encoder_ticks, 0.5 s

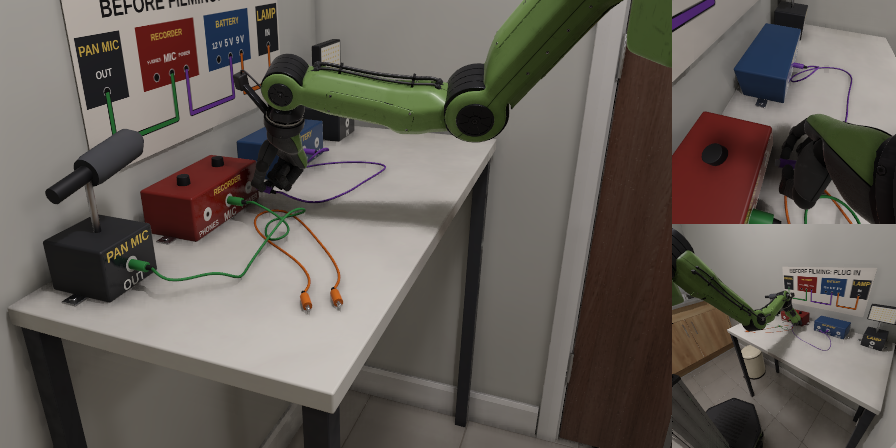R joints 26 21 74 -90 121, 579 -386 30, 50 18 -85, -42 -81 -41, 0, tips 12 39 106, 22 57 109, 6 45 63, -11 43 55. Torso joints 788. Base. Camera 390 610 419, 5 -91 -41, -100 -5 -2
2339,2286,2893,1025,3420,0,12,39,106,22,57,109,6,45,63,-11,43,55,788,0,0,2048

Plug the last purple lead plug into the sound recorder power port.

2304,2289,2953,998,3424,0,17,44,103,20,52,106,6,46,63,-11,43,55,788,0,0,2048
